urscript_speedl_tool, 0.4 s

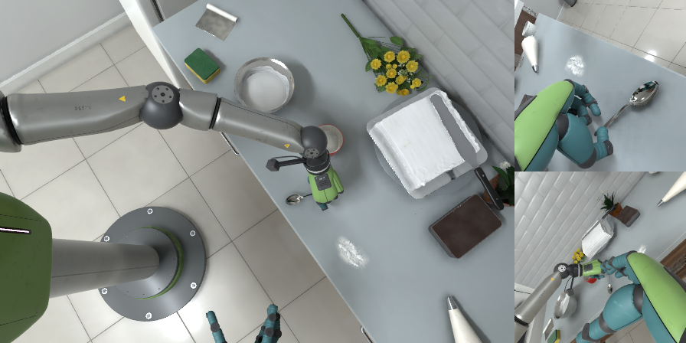R -37 688 -109, -9 15 98, 97 23 6, 96, tips 15 -12 123, 21 106 124, 4 106 125, -13 107 122, -28 104 102. L 159 946 174, 17 97 16, -30 -10 95, 9, tips 18 -30 106, 18 -64 108, 6 -43 74, -10 -40 66, -22 -39 60. Camera 969, -1 97 23, 100 2 0

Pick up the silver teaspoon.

speedl(in_tool([0.000, 0.000, 0.000, 0.00, 0.00, 0.00]), a=5) # right
rq_move(0) # right
set_thumb([0.000, 0.000, 0.000]) # right
set_index([0.000, 0.000, 0.000]) # right
set_middle([0.000, 0.000, 0.000]) # right
set_ring([0.000, 0.000, 0.000]) # right
set_little([0.000, 0.000, 0.000]) # right
speedl(in_tool([-0.007, -0.004, 0.001, 0.00, -0.03, -0.01]), a=5) # left
rq_move(233) # left
set_thumb([0.000, 0.000, 0.000]) # left
set_index([0.000, 0.000, 0.000]) # left
set_middle([0.000, 0.000, 0.000]) # left
set_ring([0.000, 0.000, 0.000]) # left
set_little([0.000, 0.000, 0.000]) # left
